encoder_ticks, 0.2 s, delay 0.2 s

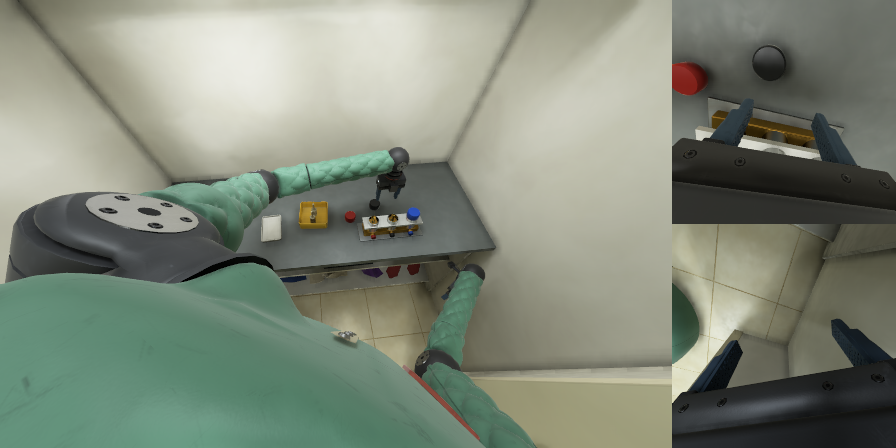R joints 17 -8 14 57 -12 -72 -80, 732 -232 577, 0 0 -100, 95 -30 0, 110. L joints 42 35 -55 87 52 -90 82, 803 228 912, -1 0 -100, 67 -74 0, 72. Torso joints 931. Base. Head 34 55. Camera 124 44 1678, 46 31 -83, 56 -83 0
2244,1958,2213,2694,1909,1233,1133,110,2524,2443,1420,3039,2640,1023,2982,72,931,0,0,2048,2433,2679

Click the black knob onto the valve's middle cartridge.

2244,1958,2213,2695,1910,1232,1133,110,2505,2458,1422,2985,2638,1077,2928,72,930,0,0,2048,2433,2678
